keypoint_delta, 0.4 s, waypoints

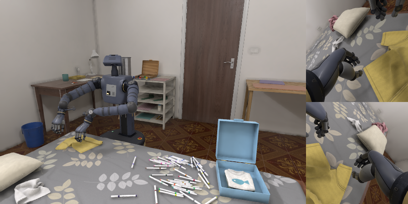R -748 651 1404, 0 100 2, -14 2 -99, 20, tips 15 31 123, 21 65 125, 4 67 125, -12 68 121, -28 70 109. L -562 685 1336, 1 100 0, 69 -1 72, 22, tips 15 -28 125, 21 -66 125, 4 -66 125, -12 -66 122, -28 -68 110. Base. Camera 791, 0 28 96, 100 0 0

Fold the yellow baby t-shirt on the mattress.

R499552476494501489504499497t500501501i500499500m500498500r500498500l501498500 L490537488497501495501501505t500499500i500501500m500500500r500501500l500499500 B500500500
